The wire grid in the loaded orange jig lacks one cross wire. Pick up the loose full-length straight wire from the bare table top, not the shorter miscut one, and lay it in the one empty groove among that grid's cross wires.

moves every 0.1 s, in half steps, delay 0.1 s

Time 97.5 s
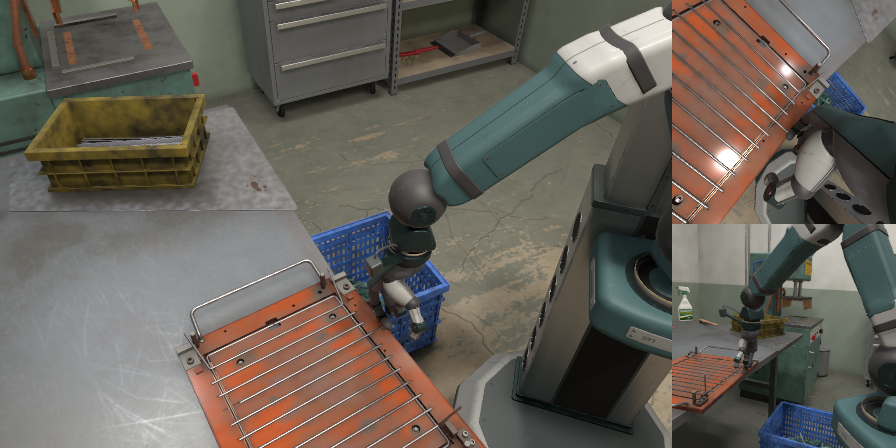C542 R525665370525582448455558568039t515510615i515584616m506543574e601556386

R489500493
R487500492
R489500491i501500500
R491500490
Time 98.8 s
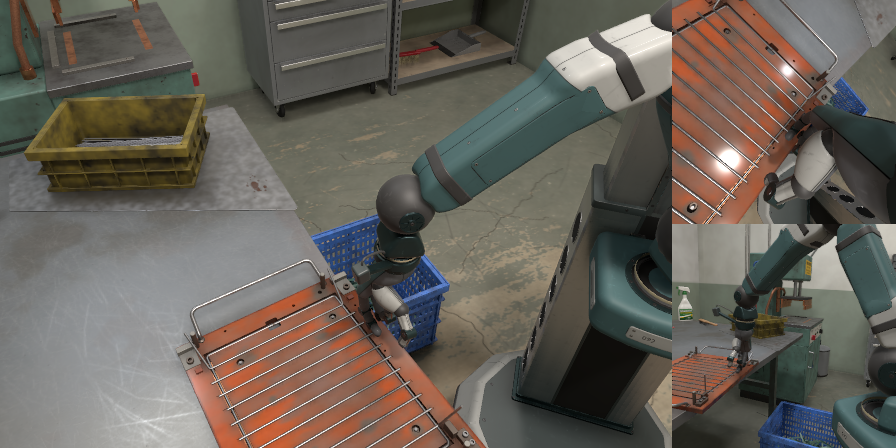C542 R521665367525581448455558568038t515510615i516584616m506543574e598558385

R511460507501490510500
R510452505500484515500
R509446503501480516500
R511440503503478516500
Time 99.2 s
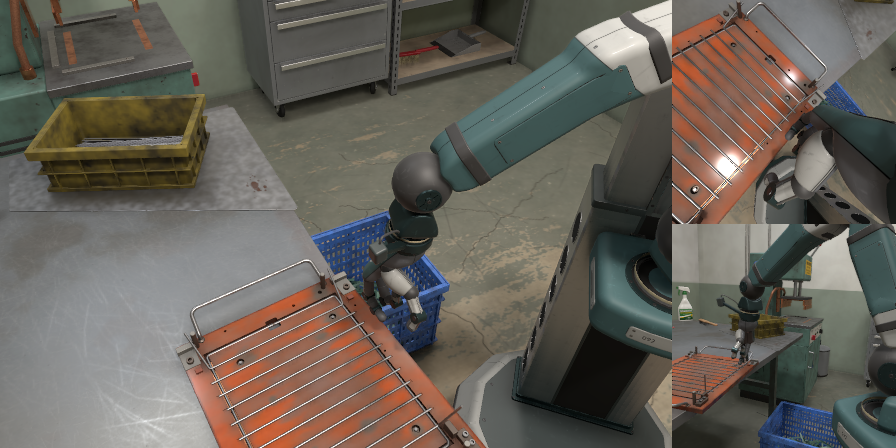C542 R523656369523583449447554565038t515510615i516584616m506543574e607554386

R510438505504476518500
R510442505504478518500
R509448503504480518500
R504468501
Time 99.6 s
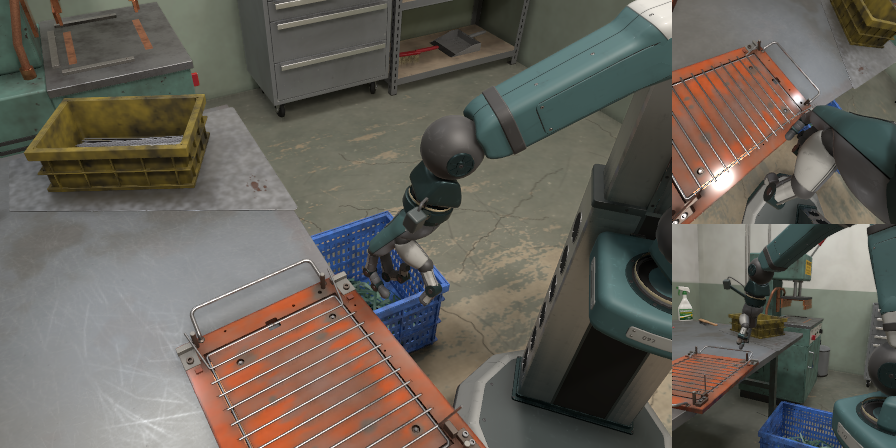C542 R525643370520587455430544556038t515510615i516584616m506543574e619551387

R502488499501496502500
hold
R500500500500500500500
hold
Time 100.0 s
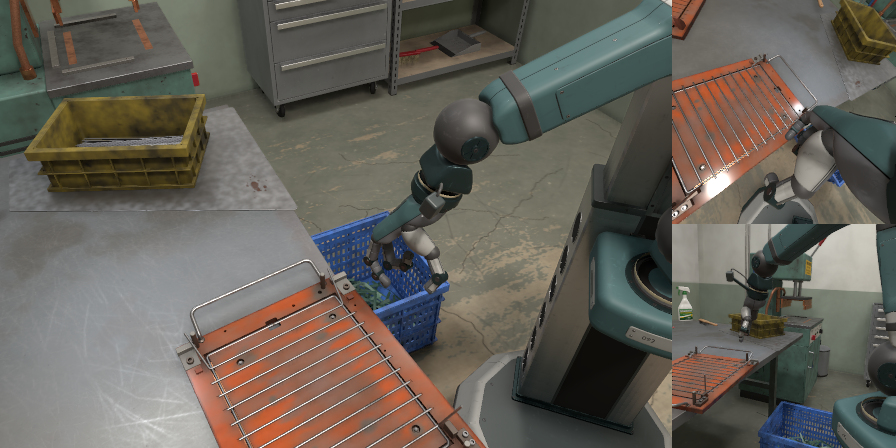C542 R526639370518589457425541552038t515510615i516584616m506543574e623550387

hold
hold
hold
hold
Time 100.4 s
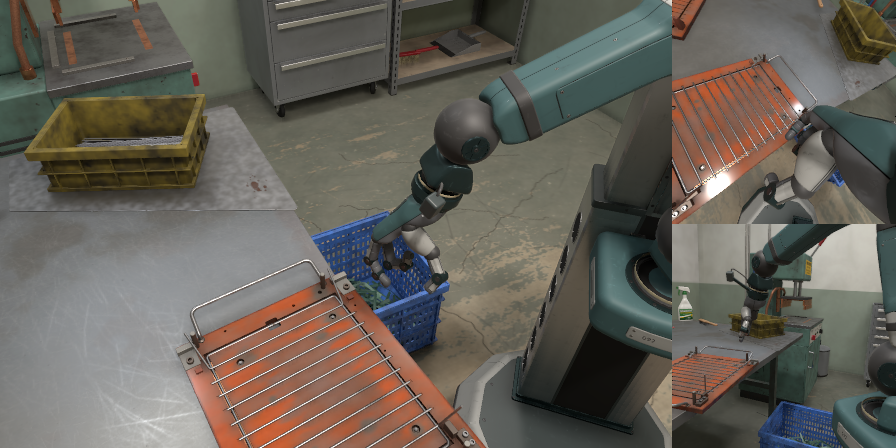C542 R526639370518589457425540552038t515510615i516584616m506543574e623550387

hold
hold
hold
hold
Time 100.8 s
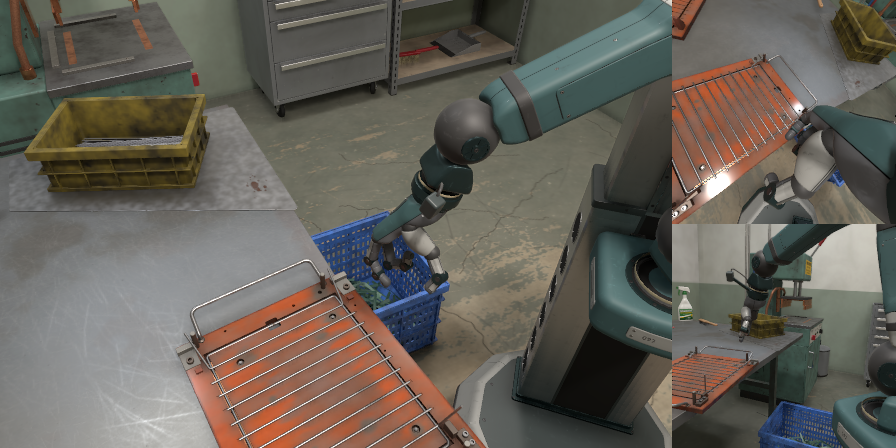C542 R526639370518589457425540552038t515510615i516584616m506543574e623550387

done
